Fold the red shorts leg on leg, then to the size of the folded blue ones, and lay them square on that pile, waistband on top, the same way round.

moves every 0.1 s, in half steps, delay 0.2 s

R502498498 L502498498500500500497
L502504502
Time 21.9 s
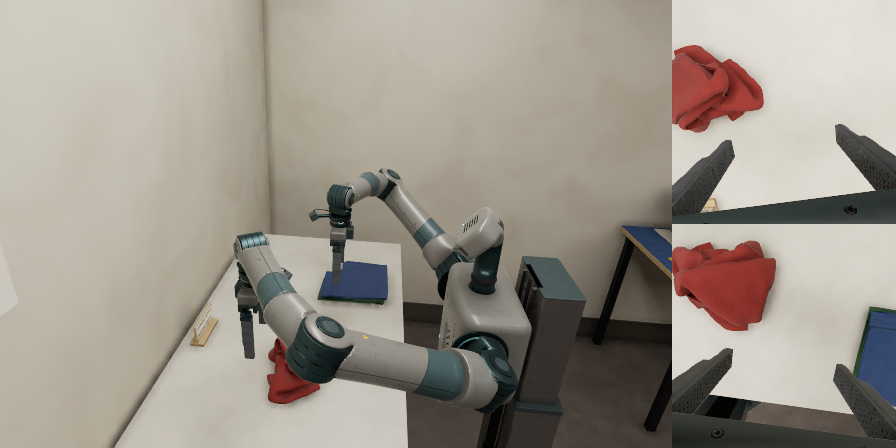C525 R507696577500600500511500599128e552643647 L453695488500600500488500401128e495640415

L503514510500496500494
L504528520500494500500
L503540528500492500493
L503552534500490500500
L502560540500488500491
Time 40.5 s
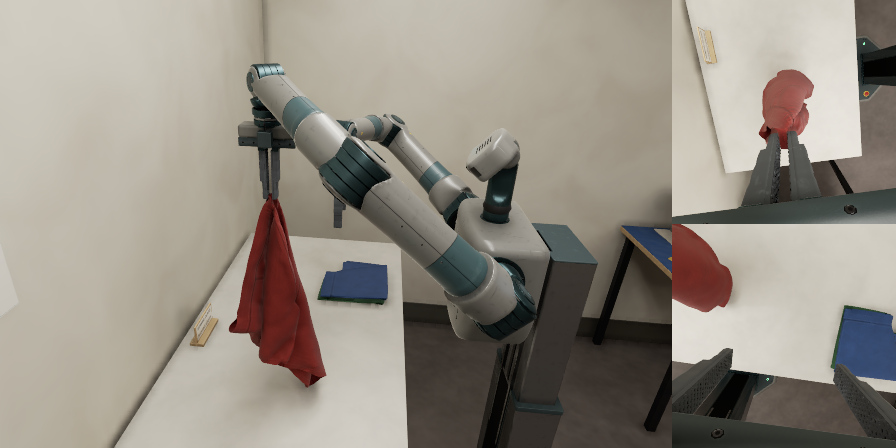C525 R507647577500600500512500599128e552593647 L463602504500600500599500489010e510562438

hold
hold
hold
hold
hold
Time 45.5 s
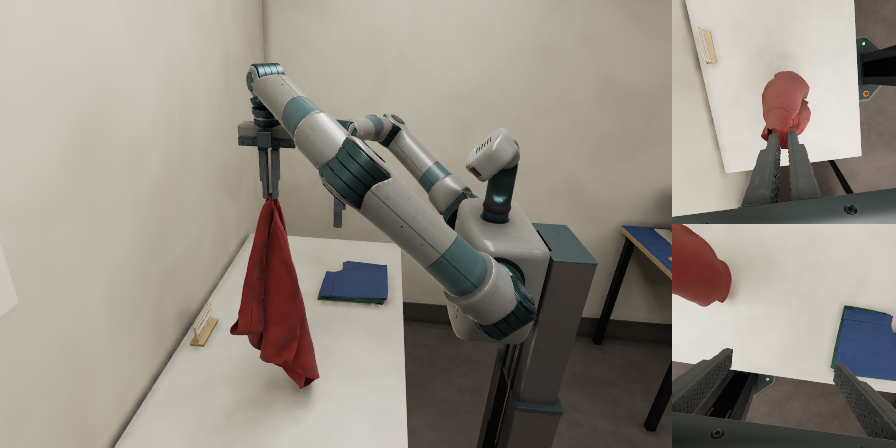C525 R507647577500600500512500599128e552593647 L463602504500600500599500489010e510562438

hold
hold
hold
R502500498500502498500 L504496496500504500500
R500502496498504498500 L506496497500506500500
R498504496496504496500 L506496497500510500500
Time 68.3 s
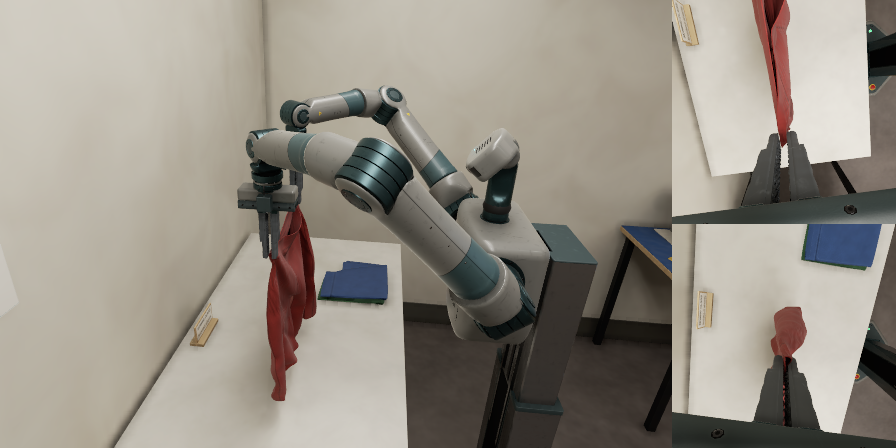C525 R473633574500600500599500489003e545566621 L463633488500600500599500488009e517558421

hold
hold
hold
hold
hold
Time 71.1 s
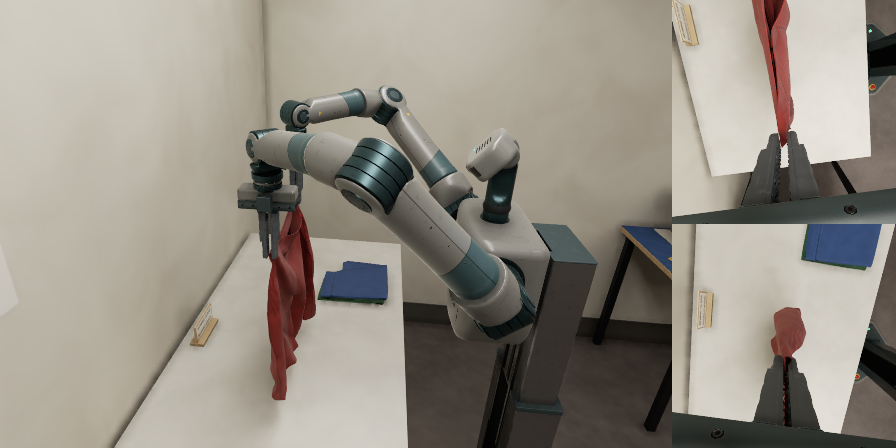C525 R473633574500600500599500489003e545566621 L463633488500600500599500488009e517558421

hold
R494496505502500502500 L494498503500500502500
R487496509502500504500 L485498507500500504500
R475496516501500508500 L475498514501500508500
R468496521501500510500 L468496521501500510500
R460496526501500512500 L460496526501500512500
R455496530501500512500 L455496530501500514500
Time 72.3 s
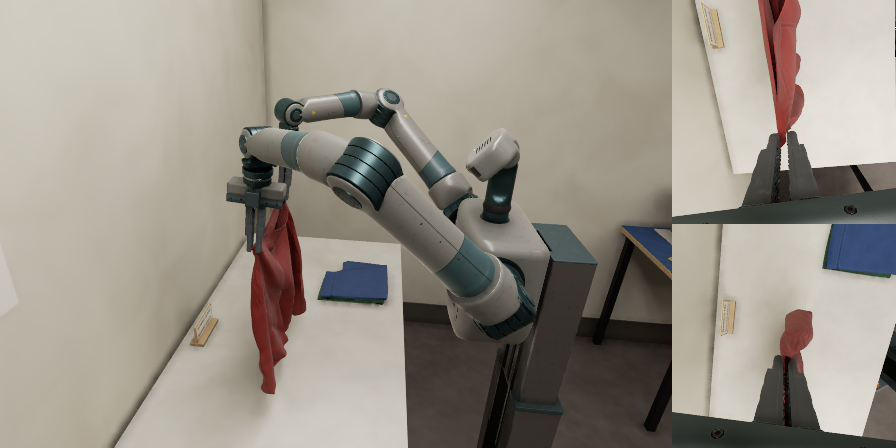C525 R461633581490600501599510489003e543569622 L451633496490600501599510488009e513560429

R432494543502500520500e476528506 L432496543502500520500
R430496543502500520500e471538511 L430496543502500520500e466534545
R428498543502500518500 L430498543502500518500e462542544
R428500543504500518500 L428502543502500518500
R430502541504500518500 L430504541504500518500
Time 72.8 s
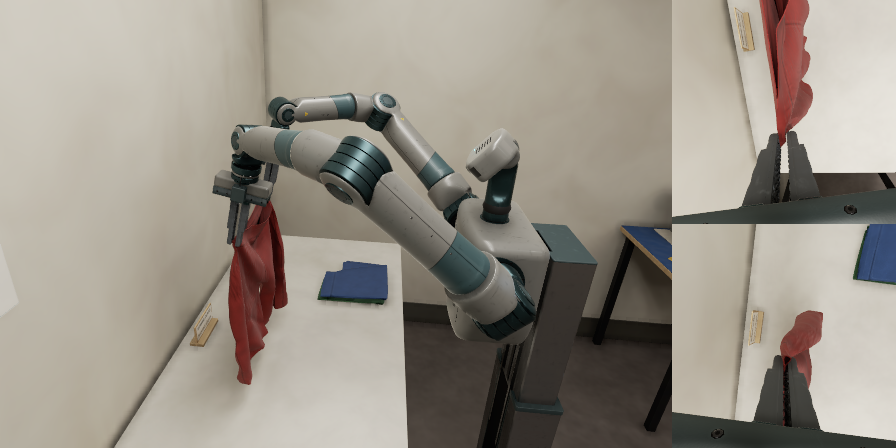C525 R446633591477597502597523489003e539574624 L436632505477597502597523489009e508564440

R432504541504500518500 L431506539502500518500
R436506540502500516500 L435506538502500518500
R437506538502500516500 L439508538502500516500
R441508536502500516500 L439510536502500516500
R443510534503500514500 L443512532503500514500
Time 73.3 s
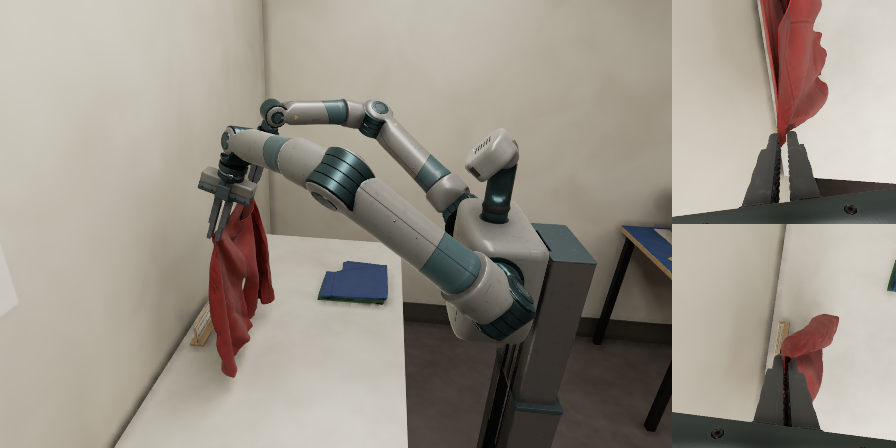C525 R431634600466594504594534489003e535580624 L421634514466594504593534489009e503571450

R448510529503500514500 L448512529503500514500
R454508526503500512500 L454510524503500512500
R460506522501502512500 L462508522501500510500
R468506519501500510500 L468506519501500508500
R475504516501500508500 L475504514501500508500
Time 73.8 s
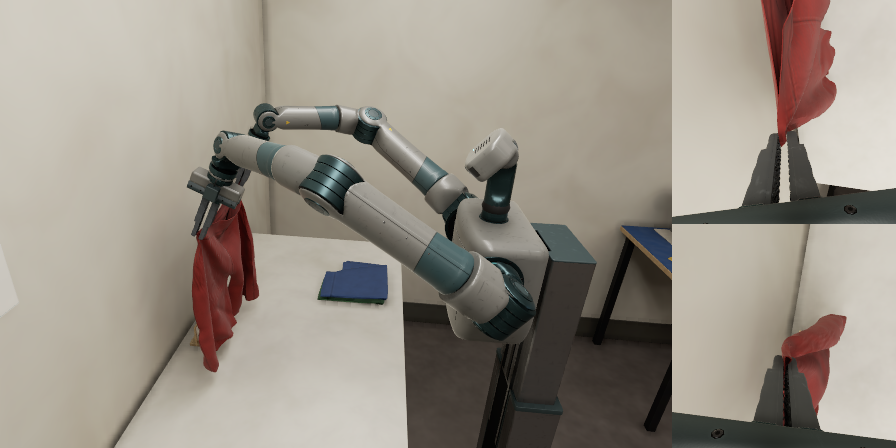C525 R420637607458591505590542490003e531584623 L410637521458591505590542490010e500577458

R485502509 L485504507
L494500501
hold
hold
hold
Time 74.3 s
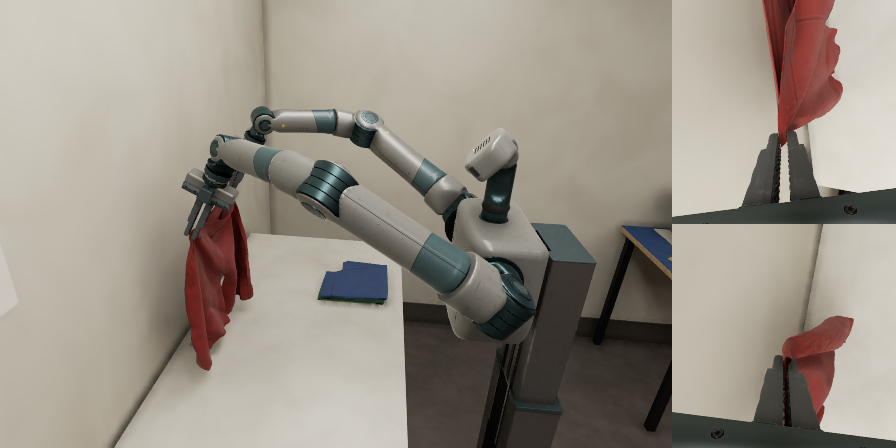C525 R415638610455589505589545490003e530586623 L405638524455589505589545490010e499580461

hold
R506506499 L506508499
R508516499 L508518499
R510528499 L510530499
R512534499e501510508 L512534497
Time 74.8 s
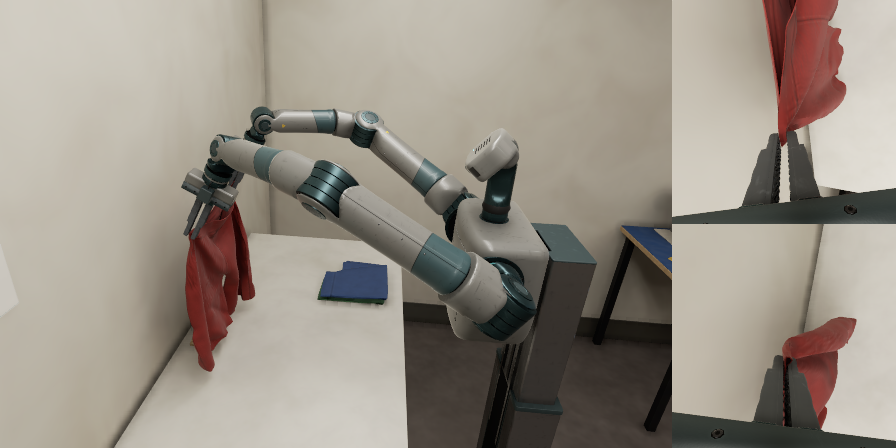C525 R415639610455589505589545490003e530587624 L405639524455589505588545490010e498580461

R516538498 L516540497
R518540498 L518544496e487520489
R522544498 L522546496e485522487
R526548496 L526548496
R531550491 L531550493500500498500
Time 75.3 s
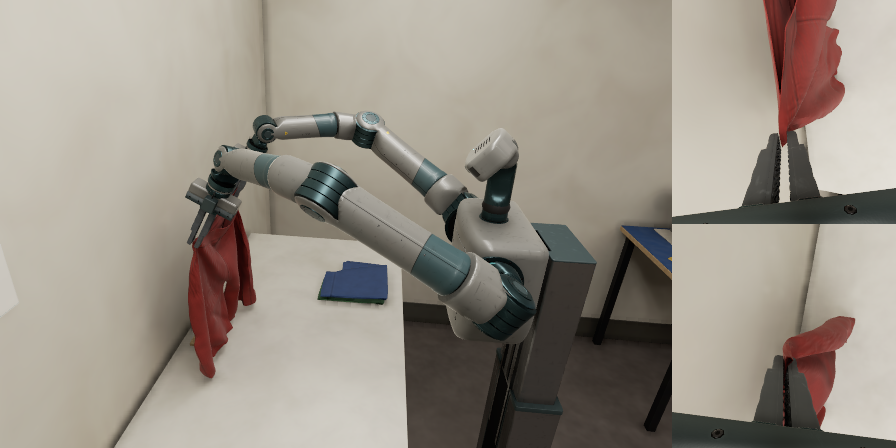C525 R417646610455589505589545490003e531588626 L407646524455589505588546490010e498580459

R537550488500500498500 L537552488
R545552486e511528529 L545552484
R552550481500500496500e511532531 L552552481500500496500
R560552478 L558554476
R564554474500500496500 L564556476499500494500e490512463
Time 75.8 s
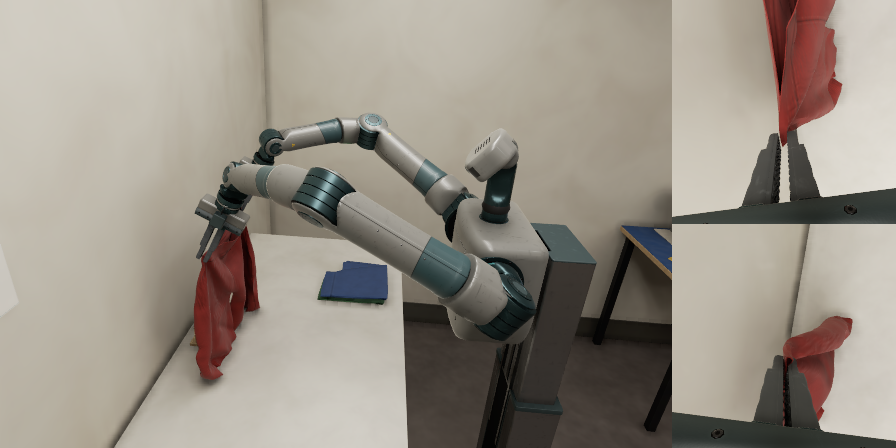C525 R424658609456589505589545490003e535592633 L414658523455589505589545490010e497580453

R566556474500500496500 L566556474e488516461
R566558474499500494500 L568558474499500494500e489516465
R566560476499500494500 L568560474499500494500e494508474
R570564475497500494500e513540531 L570564475499500494500e494508480
R572564477497500494500e515546533 L572566475499500494500e487522471
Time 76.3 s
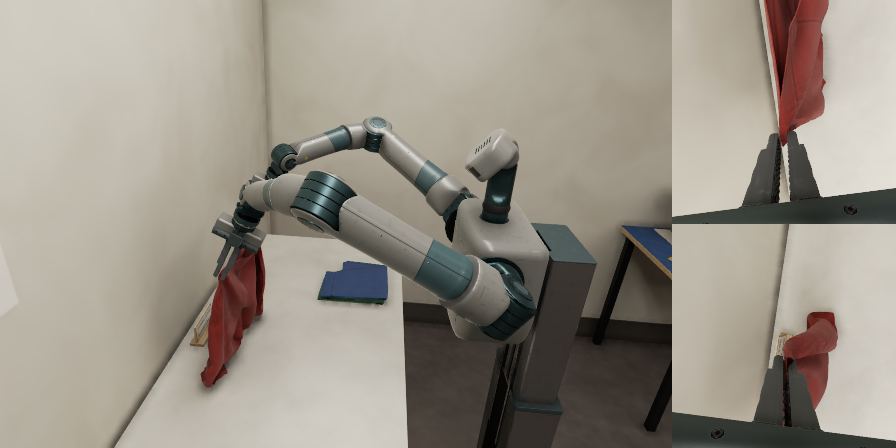C525 R436669604458591505590542490003e540595639 L426669519458591505590542490009e496580445

R574566475497500494500e513542529 L574566475499500494500e483530469
R574566475499500494500 L574566475499500494500
R576566473499500494500 L576568473499500494500
R578566471499500494500 L576568471499500494500
R580568472499500494500e510548523 L580570472499500494500e484532481
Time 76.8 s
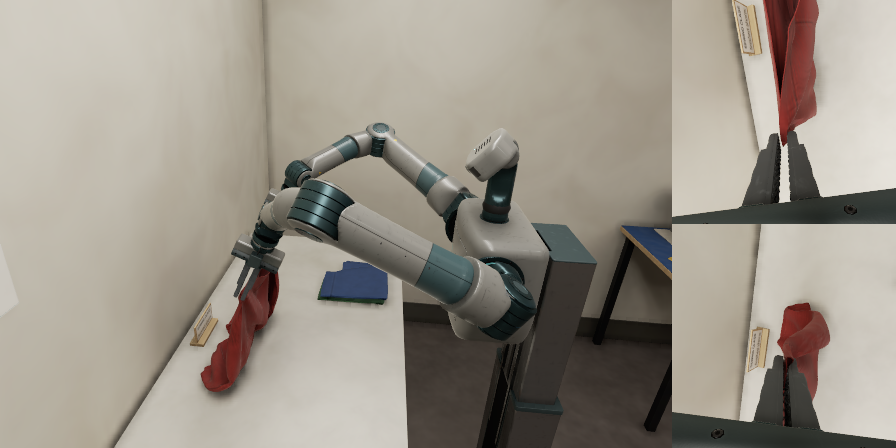C525 R448682601461592504591539489003e544601644 L439682515461592505591539489009e495583440

R580570474499500494500e508552523 L580570474499500494500e478546476
R580572474499500494500 L582570474499500492500
R580570474499500494500 L580570474
R582570474499500492500 L582570472499500492500
R584570476 L582572474
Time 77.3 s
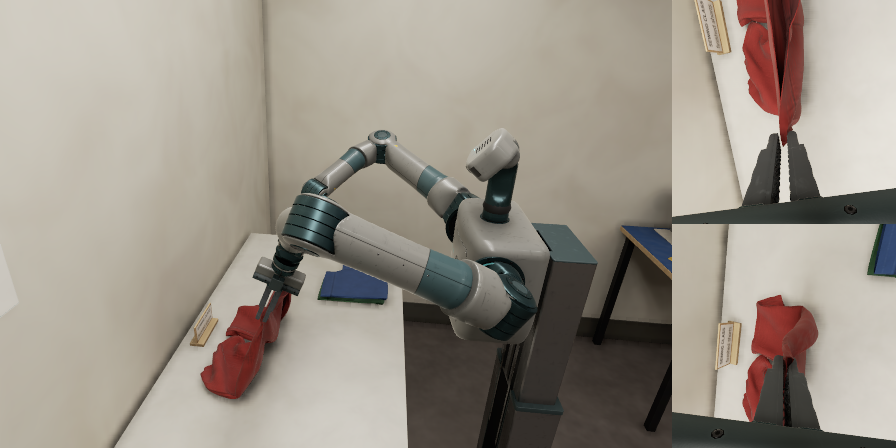C525 R465698595465594504593535489003e547610650 L456698509465594504593535489009e492589435

R584570476499500492500 L584572476499500492500e479554494
R584570476499500492500e505550514 L582572478499500492500e475570488
R582570478499500492500e505556514 L582572478499500492500
R580572478497500492500e505554512 L580572476499500492500
R580572478499500492500e501550508 L580572478499500492500
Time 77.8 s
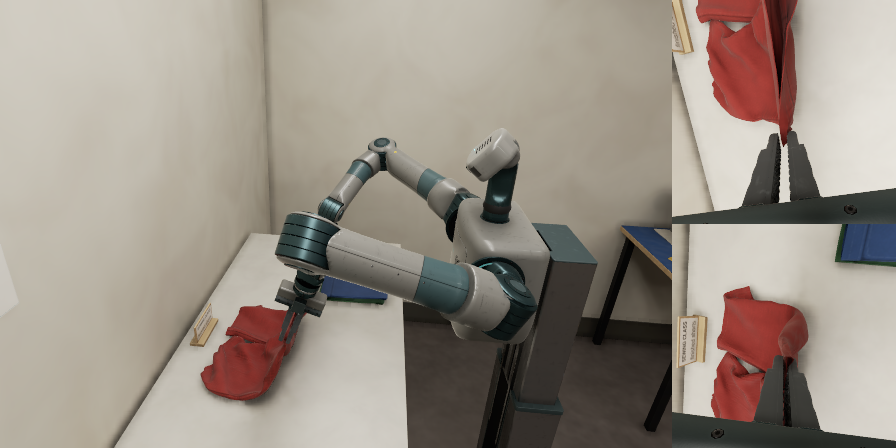C525 R482713591470595504595531489003e548619653 L472713505470595504595531489009e488600433

R581572480499500492500e496544502 L581570480
R581570480499500492500 L581570480499500492500
R579568481499500492500 L579568481
R577566481497500492500e509564507 L577568481499500492500e484586500
R577566481499500492500e513568507 L577566481499500492500e487600493
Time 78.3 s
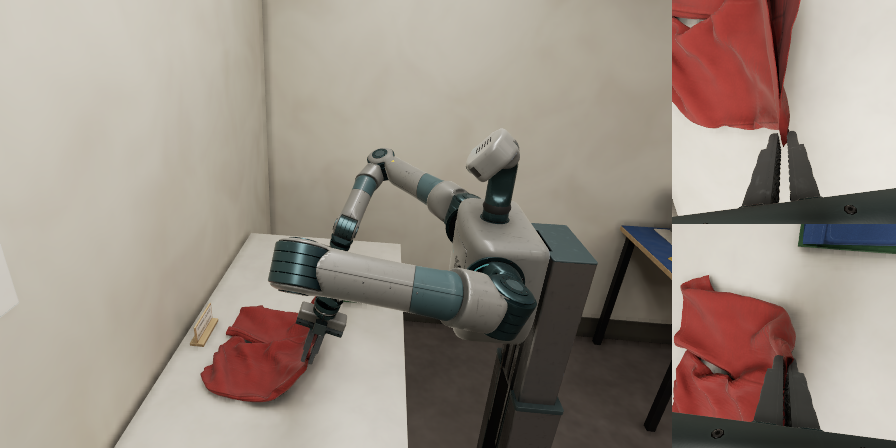C525 R496726587474596504596527489003e549627654 L486726502474596503596527489009e485609435

R575564483499500494500e509560505 L575564483499500492500e489598493
R575560483499500494500e504552502 L575562483499500494500
R573556483499500494500e502542502 L573558483499500494500
R573554483499500494500e506552499 L573556485499500494500
R569552485499500494500e516560504 L571552485499500494500
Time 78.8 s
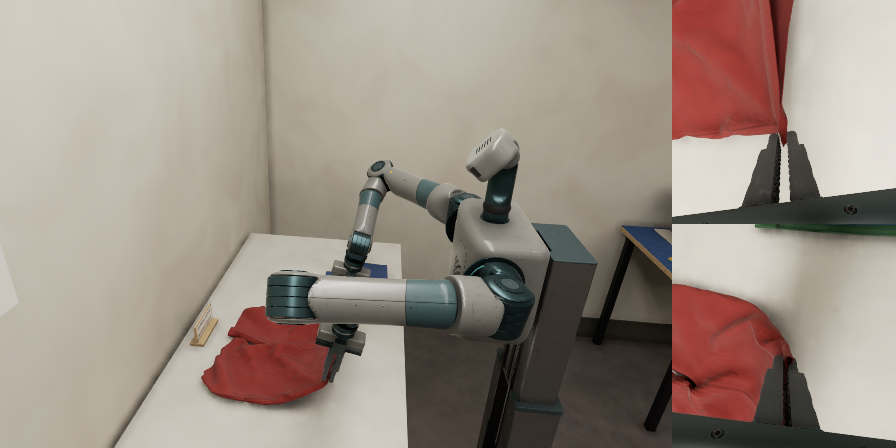C525 R512741584479598503597522489003e550641655 L502741498479598503597521489009e482630435

R569548485499500492500 L569548487499500494500e503590494
R567544488499500492500 L567546488499500492500e507592485
R565540488499500492500 L565542486499500492500
R565538488499500492500 L561540486499500492500
R561536488497500490500 L561536488499500492500
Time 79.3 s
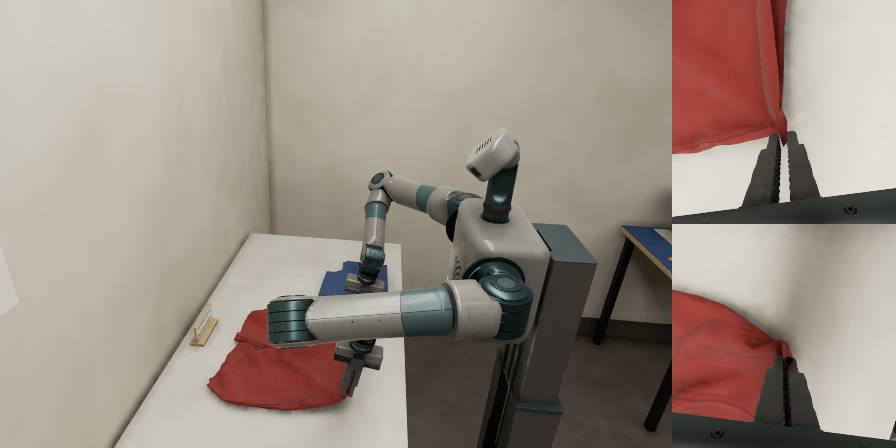C525 R526752581483599502598517488003e553651655 L516751496483599502598517489009e482647435

R559532490e518536500 L559532490499500492500
R555528491499500492500e522542502 L555528491499500492500
R551526491499500492500 L551526491499500492500
R547524492 L547524492499500494500e512550495
R541522492499500494500 L543522492499500494500e517560484
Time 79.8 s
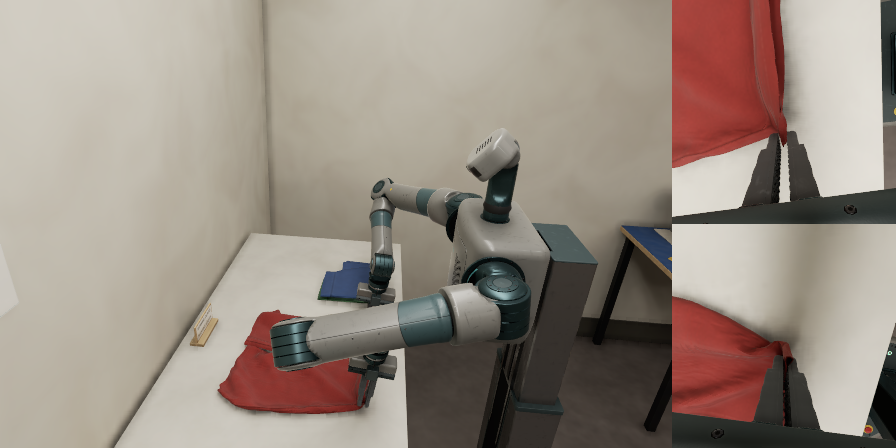C525 R536758580488599501599512488003e555657655 L527758494488599501599512489009e483656436

R537518492 L537520492
R531514493499500494500 L531516493500500496500
R522508496
L514504497
hold
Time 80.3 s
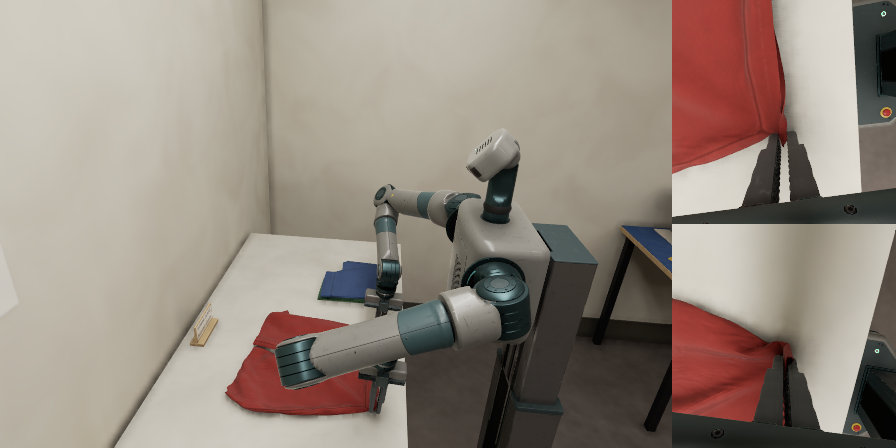C525 R545763578492600501599508488003e558663655 L535763493492600501599508488010e486666434

hold
L502500498
hold
R504500498500500500521
hold
hold
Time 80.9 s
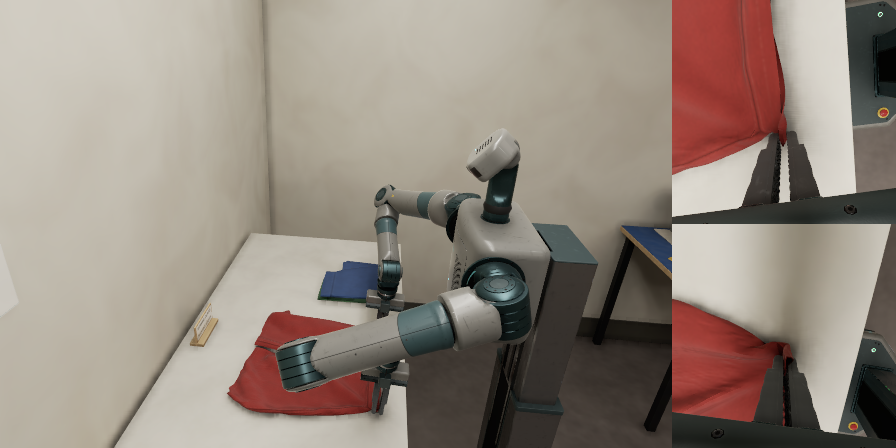C525 R546763578493600501599507488008e558663655 L536763493493600501599507488009e486667434

hold
R502496498500500498524
R506494497499500492500
R508486497499498488500
R508478499499498486500
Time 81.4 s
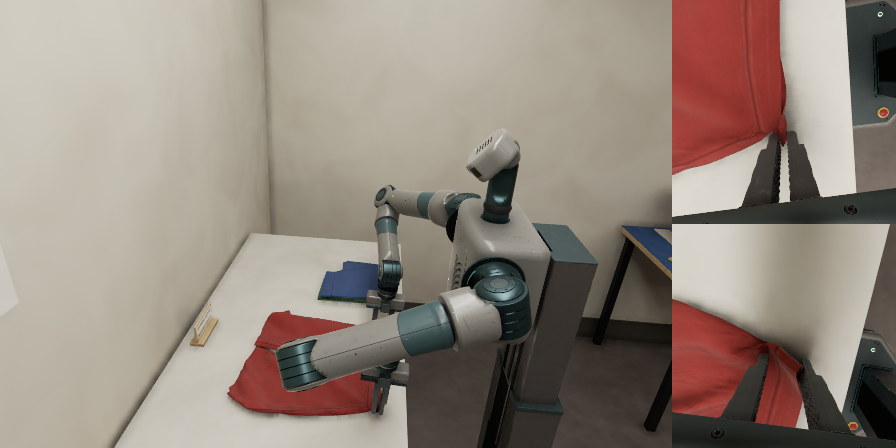C525 R546763578494600500599506488048e558663655 L536763493493600501599507488009e486667434

R506466499499498486500
R506456499498498484500
R504450500498496482500
R504450502498494480500
R498454504498494482500
